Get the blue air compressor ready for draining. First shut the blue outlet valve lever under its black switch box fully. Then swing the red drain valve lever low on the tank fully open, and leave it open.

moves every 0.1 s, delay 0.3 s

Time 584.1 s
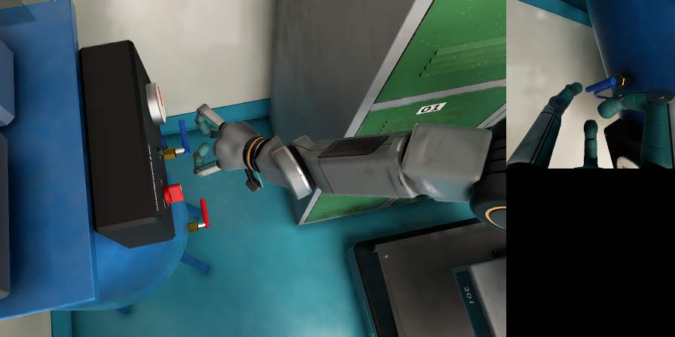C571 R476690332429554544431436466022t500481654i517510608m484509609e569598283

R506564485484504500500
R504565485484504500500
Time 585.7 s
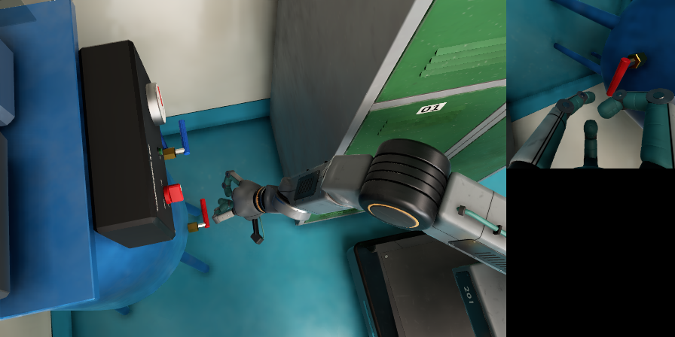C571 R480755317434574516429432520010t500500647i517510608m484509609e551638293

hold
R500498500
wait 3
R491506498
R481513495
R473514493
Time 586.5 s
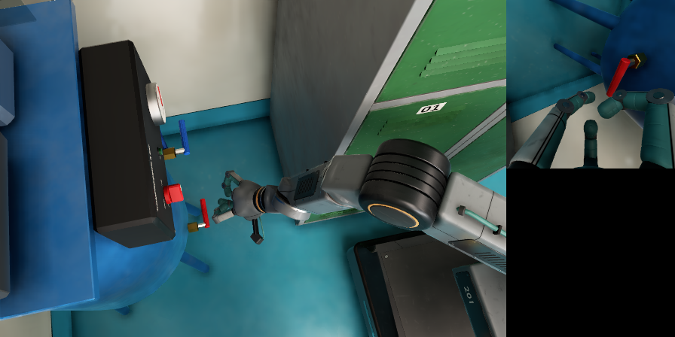C571 R480755317434574516429432520010t500500647i517510608m484509609e551637293

R470509493
R474502494
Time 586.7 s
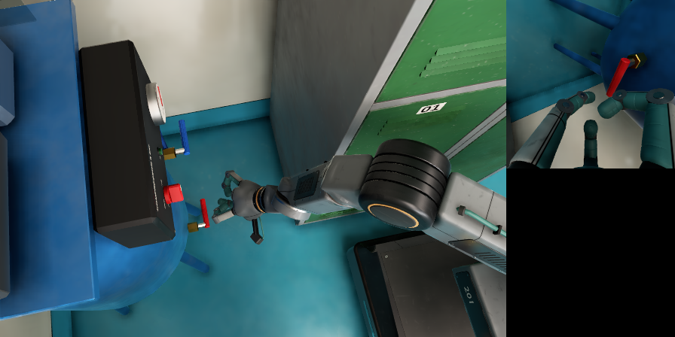C571 R479756317434574516429432520010t500500647i517510608m484509609e550640292

R479497495
R487492497502498500500
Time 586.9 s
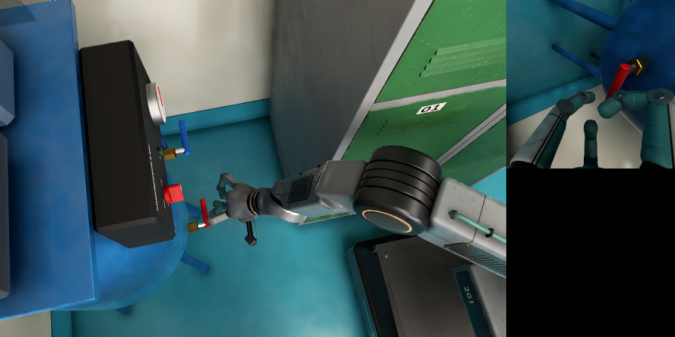C571 R474759315434574516429433520010t500500647i517510608m484509609e549643290

R493486499504495500500
R498481500508492500500
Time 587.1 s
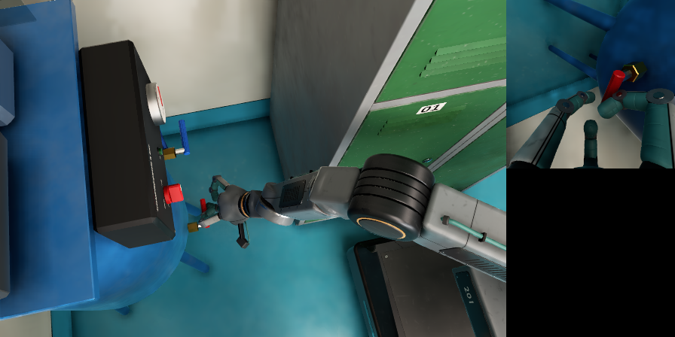C571 R470759315434574516429433521010t500500647i517510608m484509609e548645289

R500477498511489499500
R501475495514486499500t500503499
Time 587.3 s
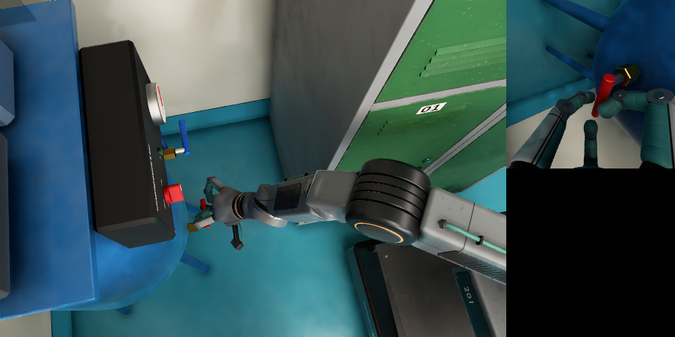C571 R468758314434574516429432519010t500500647i517510608m484509609e548645289

R503471492515484498500t500506497
R504471488516484498500t500511495
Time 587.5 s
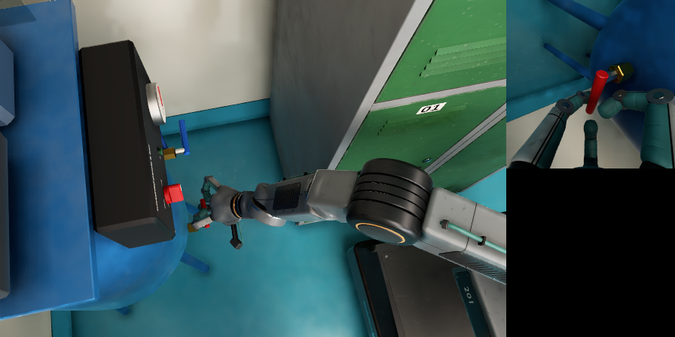C571 R467756314434573516428432513013t500496649i517510608m484509609e548643288

R505472484516484498500t500513494
R505477480516484498500t500516493
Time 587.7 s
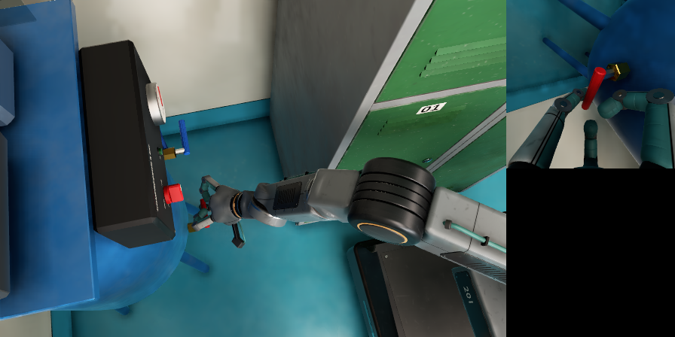C571 R467753314433573517427432502017t500489652i517510608m484509609e548640288

R505480477515485498500t500517492
R506486476511488498500t500518491
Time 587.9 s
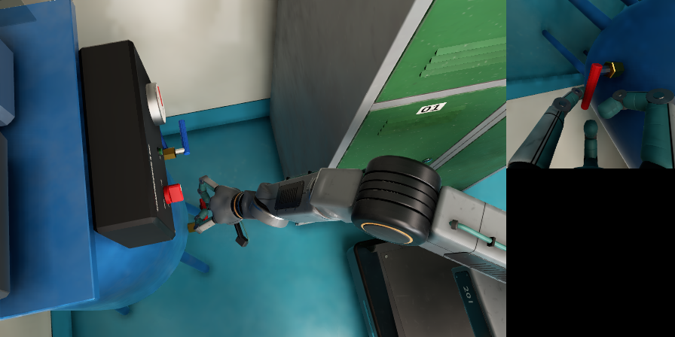C571 R468749312433572517426433490018t500488652i517510608m484509609e549636286

R505490476508491499500
R505494478t500517491
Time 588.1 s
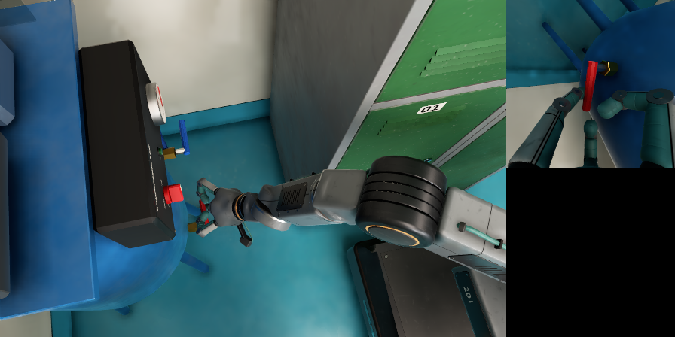C571 R468746310432571518427435478017t500489652i517510608m484509609e549633285

R504497481t500517490
R503498486t500517490
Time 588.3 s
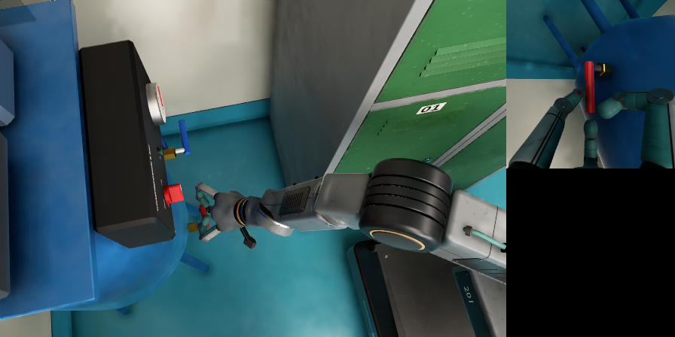C571 R469744307431570518428438469014t500493650i517510608m484509609e549631283

R501498489t500516490
hold
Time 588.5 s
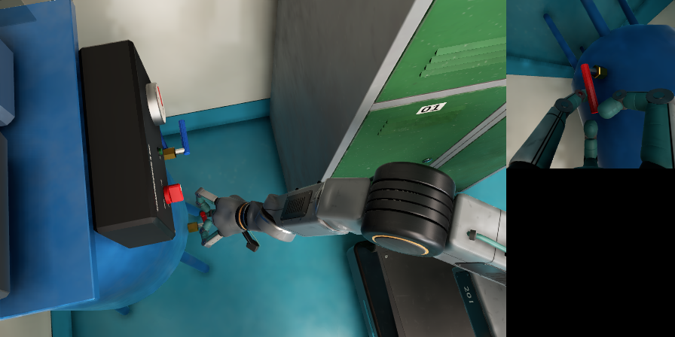C571 R470744305431570518429438466012t500497648i517510608m484509609e549630282

Rt500517489
R501498490
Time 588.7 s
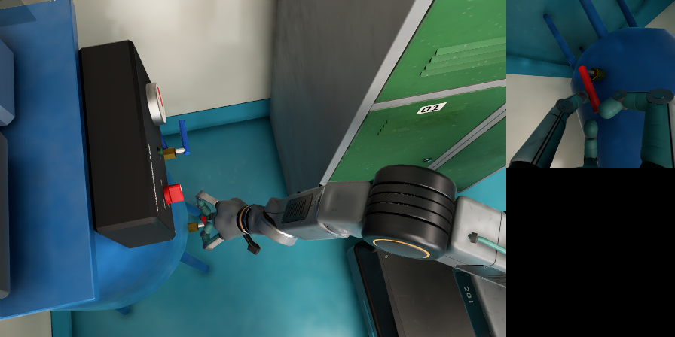C571 R470744304431570518429438466011t500497648i517510608m484509609e549630281

Rt500518488
hold
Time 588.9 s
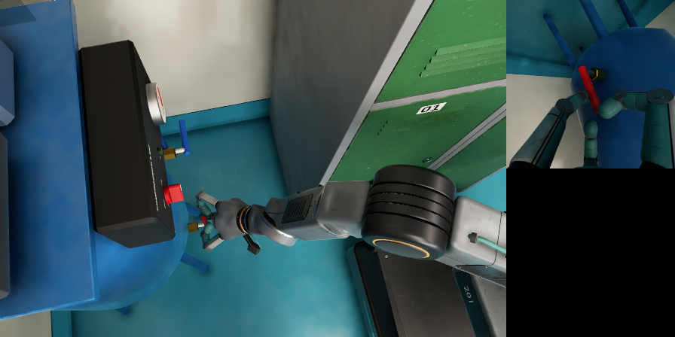C571 R470744304431570518429439466011t500497648i517510608m484509609e549630281

Rt500518488
Rt500518488
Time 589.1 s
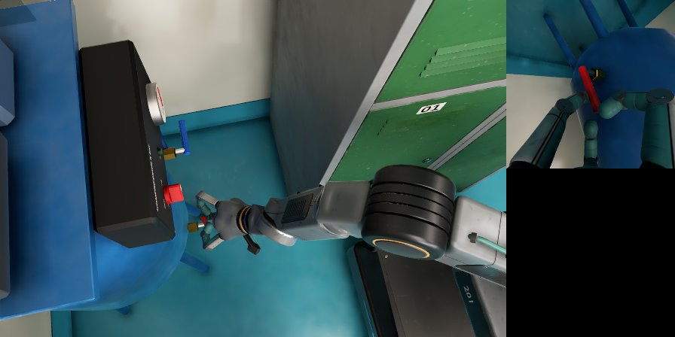C571 R470744304431570518429439466011t500498648i517510608m484509609e549630281

Rt500519488
R501497498
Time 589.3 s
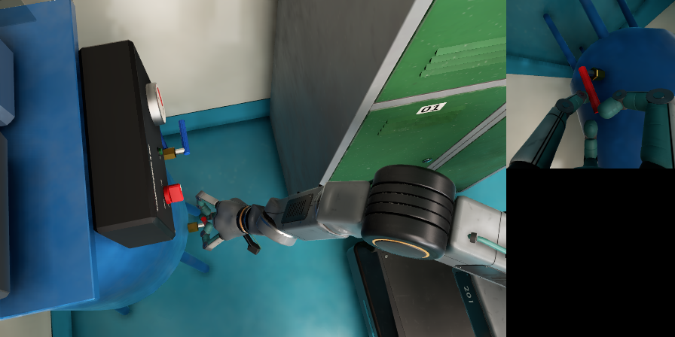C571 R470744304431570518429439466011t500498648i517510608m484509609e549630281

R502497506t500519487
R509498511t500519487
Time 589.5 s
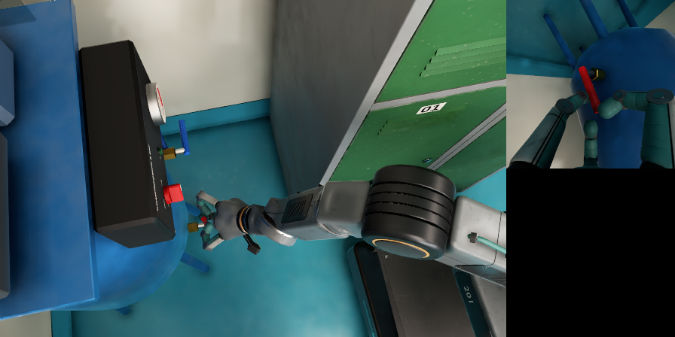C571 R470744304431570518429439466011t500498648i517510608m484509609e549630281

R518498512t500516489
R530497510t500511491
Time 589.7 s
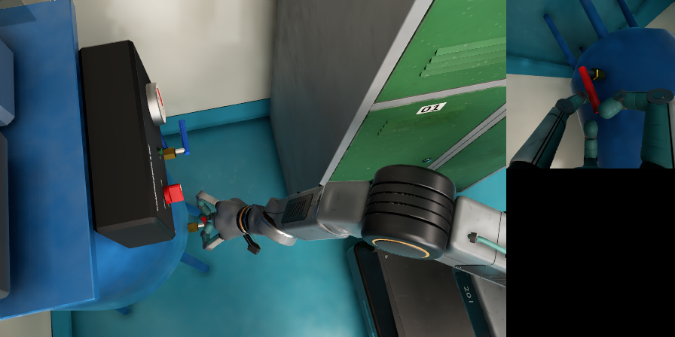C571 R470744305431570518429439465010t500500647i517510608m484509609e549631282

R539493508t500506495
R544487503t500497502
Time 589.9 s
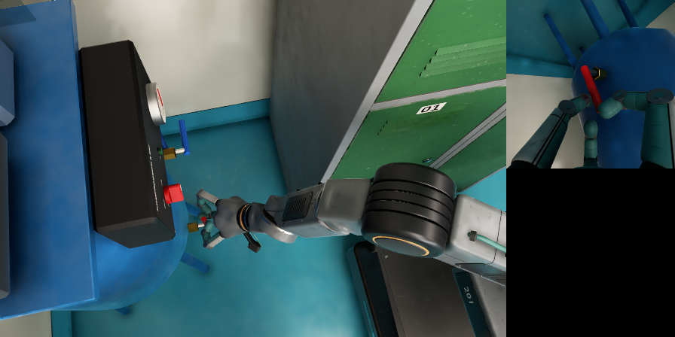C571 R471744306431570517429439465018t500512639i517510608m484509609e550630284

R544480497t500488510
R544475491t500486511
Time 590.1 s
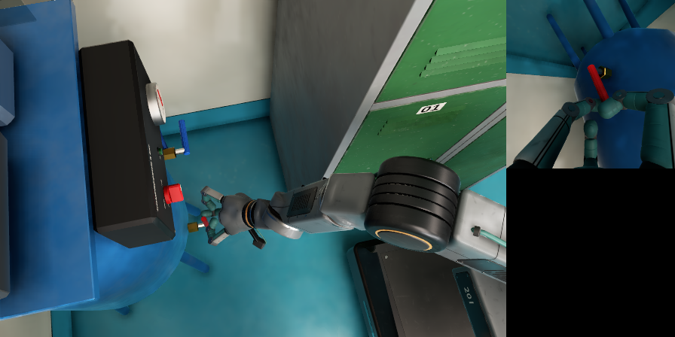C571 R476743308431570517429439465022t500518634i517510608m484509609e551628286

R543472486t500487509
R543469484t500491505
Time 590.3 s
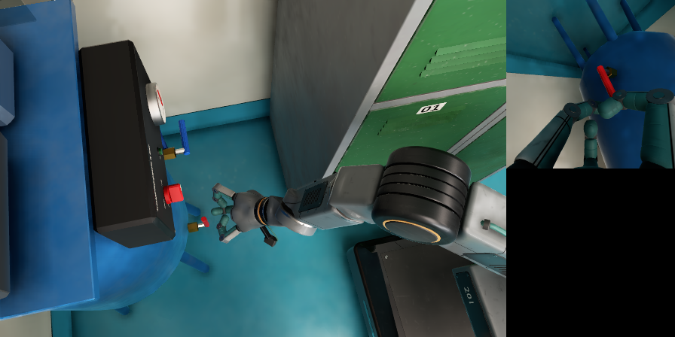C571 R483741308431570517429439465021t500517635i517510608m484509609e554623287

R541469483
R531476488
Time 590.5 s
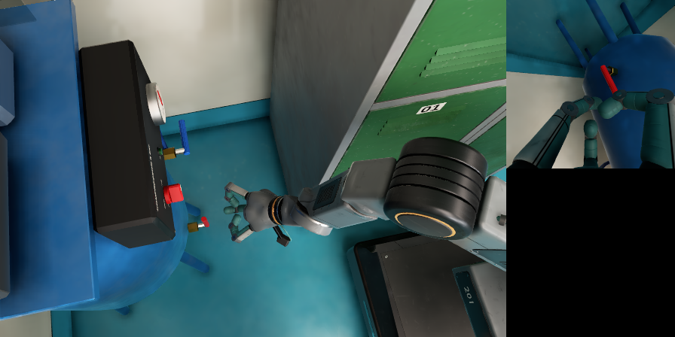C571 R490737307431570517429438466014t500507643i517510608m484509609e556617287

hold
hold
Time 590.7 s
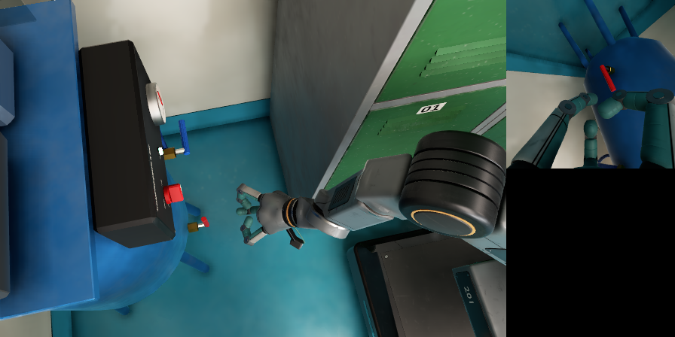C571 R496733305431570517429438465011t500502646i517510608m484509609e559611286

hold
R501499499
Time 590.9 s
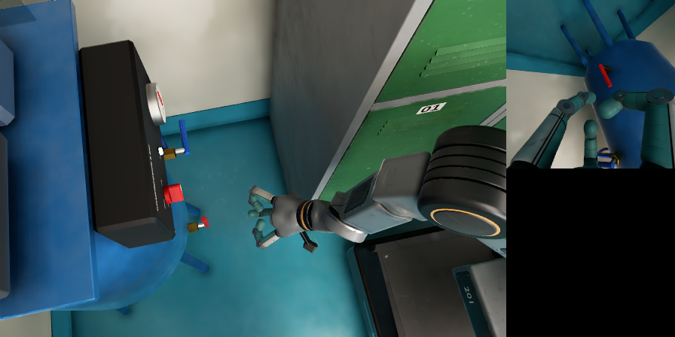C571 R502729303431570517429439465010t500500647i517510608m484509609e561608285

hold
hold
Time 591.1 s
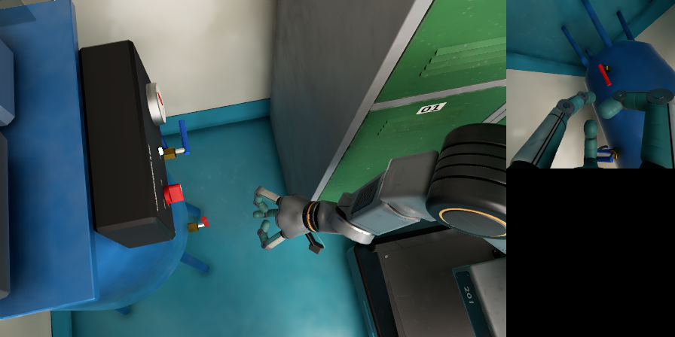C571 R502728302431570517429439465010t500500647i517510608m484509609e562608285

Rt500498501i500500501m499500501
R500499500t500483506i504502515m495503515
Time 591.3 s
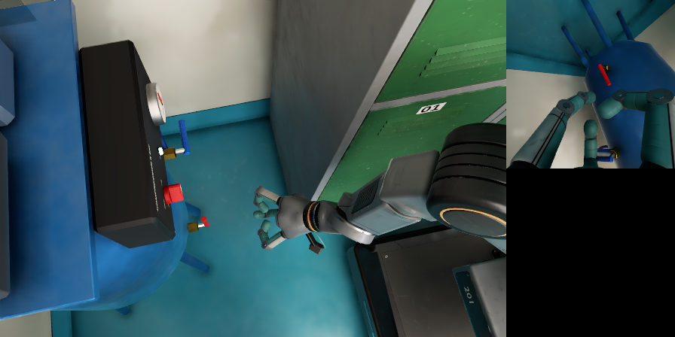C571 R502728302431570517429439466010t500500647i517510608m484509609e562607285

Rt500461509i521512534m478513534
Rt500433503i543525537m456525537
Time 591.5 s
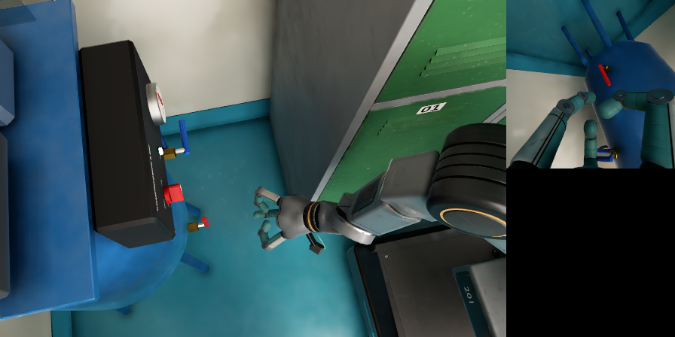C571 R503728302431570517429439465010t500500647i517510608m484509609e562607285

Rt500438496i546527524m454527524
hold
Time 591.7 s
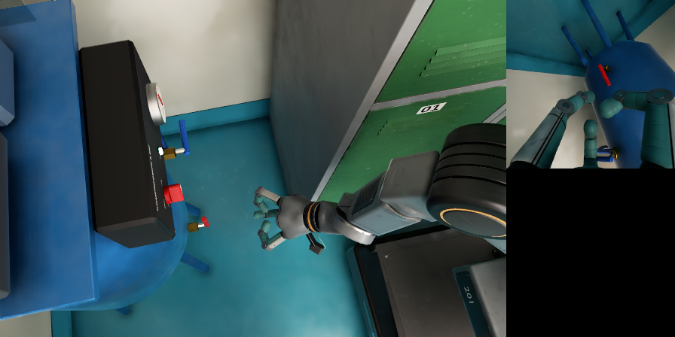C571 R503728302431570517429439465013t500497648i517510612m483510612e562607285

Rt500479493i518510498m482510498
hold
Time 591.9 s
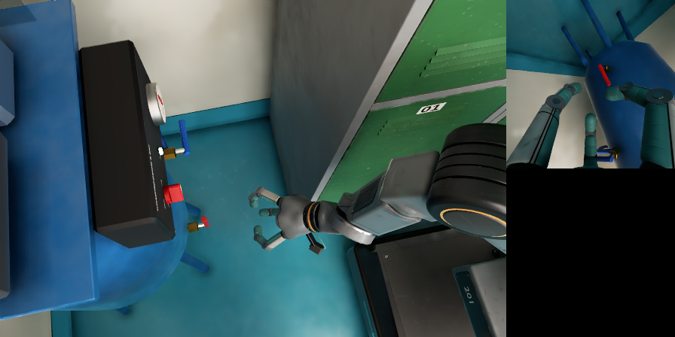C571 R502728302431570517429439465086t500450655i545526646m455526646e562607285

Rt500495498
hold
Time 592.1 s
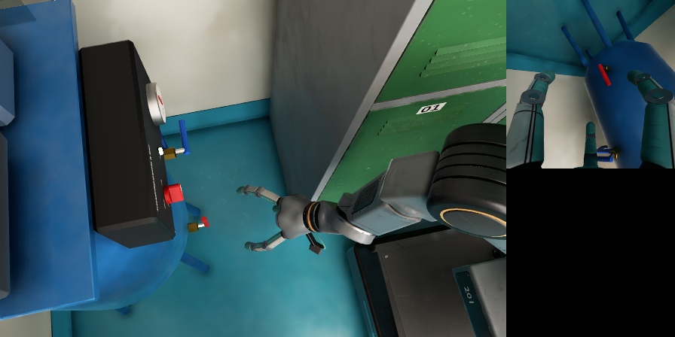C571 R502728302431570517429439465135t500425649i566538648m434538648e562607285

hold
hold
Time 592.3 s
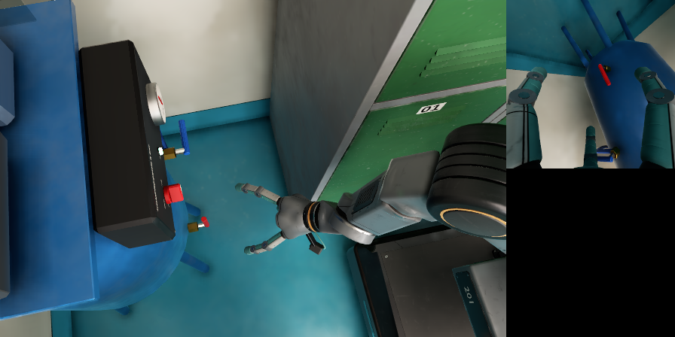C571 R502728302431570517429439465142t500420648i569540647m430540647e562607285

hold
hold
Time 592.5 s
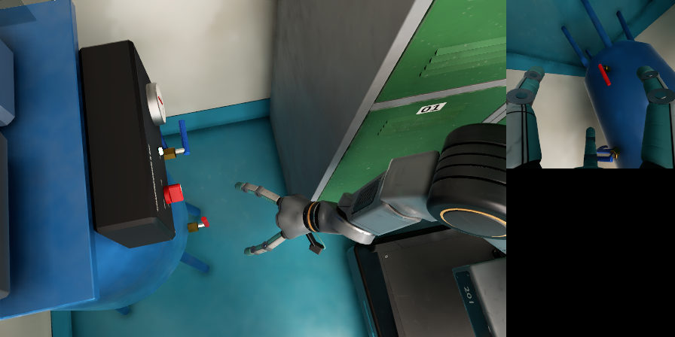C571 R502728302431570517429439465142t500418647i571541646m429541647e562607285

hold
hold
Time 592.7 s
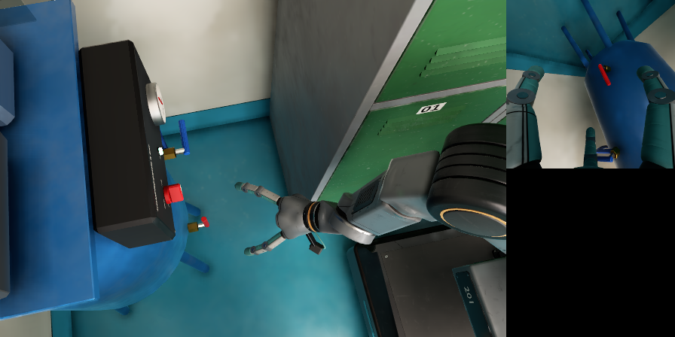C571 R502728302431570517429439465142t500418647i571541646m429541647e562607285

hold
hold
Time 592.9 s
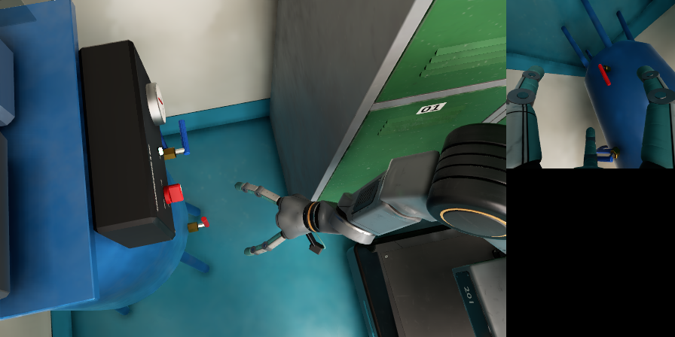C571 R502728302431570517429439465142t500418647i571541646m429541647e562607285

hold
hold
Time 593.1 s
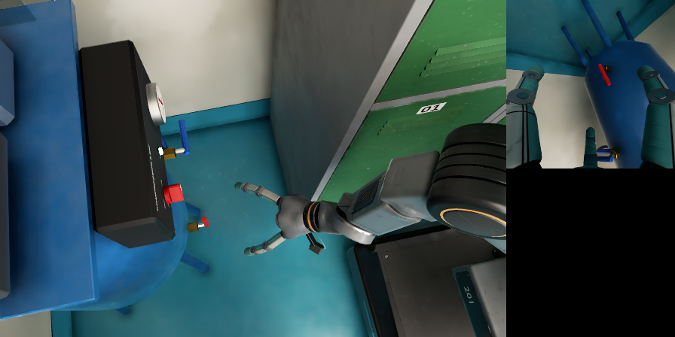C571 R502728302431570517429439465142t500418647i571541646m429541647e562607285

hold
hold
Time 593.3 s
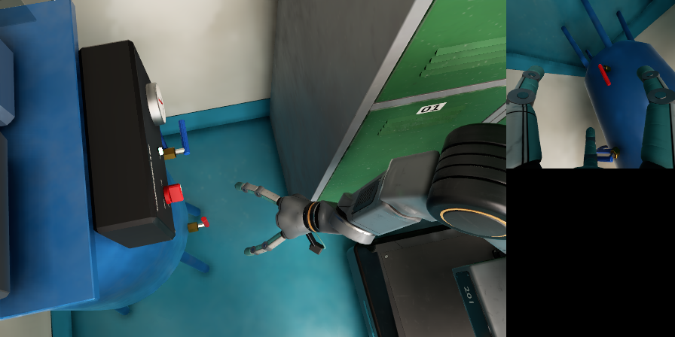C571 R502728302431570517429439465142t500418647i571541646m429541647e562607285

hold
hold
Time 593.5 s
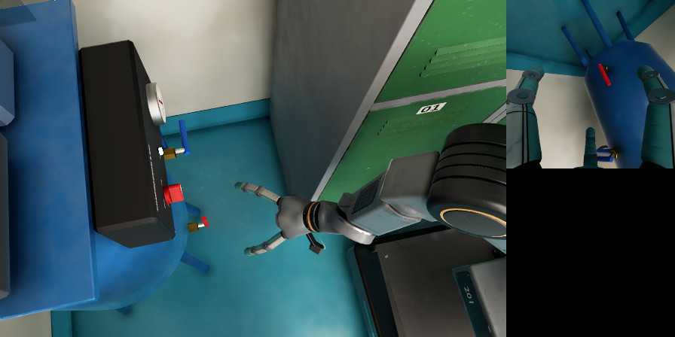C571 R502728302431570517429439465142t500418647i571541646m429541647e562607285

hold
hold
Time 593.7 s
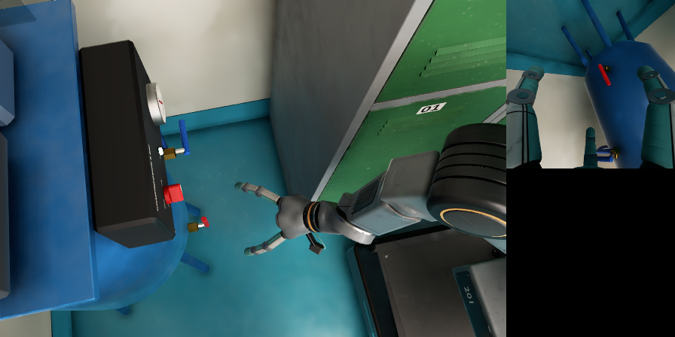C571 R502728302431570517429439465142t500418647i571541646m429541647e562607285

hold
hold
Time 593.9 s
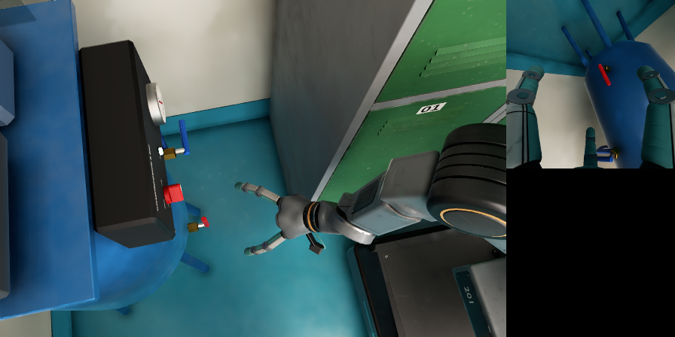C571 R502728302431570517429439465142t500418647i571541646m429541647e562607285

done
